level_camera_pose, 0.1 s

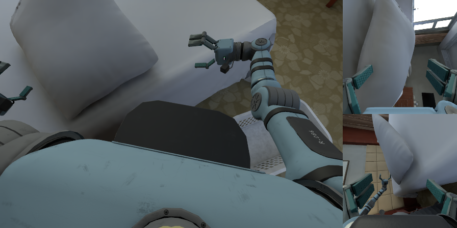R 82 478 436, -94 29 20, 29 96 -3, 120. L -562 477 336, 23 14 96, 13 -98 11, 120. Head 11 69. Camera 1192, 0 93 36, 100 0 0
R521619359406529520529596497120 L360619334523514596513402511120 E500500

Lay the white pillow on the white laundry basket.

R521624359 L360624334
